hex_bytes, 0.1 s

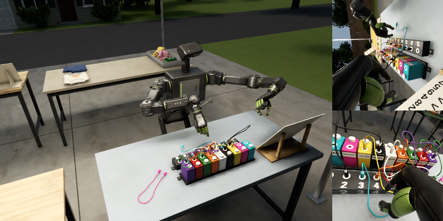R 229 825 1165, 35 94 -1, -2 0 -100, 13, tips 15 27 124, 15 67 125, 7 43 75, -10 40 66, -21 39 59. L 564 695 1168, -6 70 -71, 100 0 -8, 13, tips 15 -27 124, 16 -66 125, 7 -44 74, -10 -40 66, -21 -39 59. Base. Camera 935, -2 49 87, 100 4 0

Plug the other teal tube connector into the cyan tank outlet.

79F80D7E983877F74DDC9800800800800800800800800800800800800800800800800800800800800800DD1800800800800800800800800800800800800800800800800800800
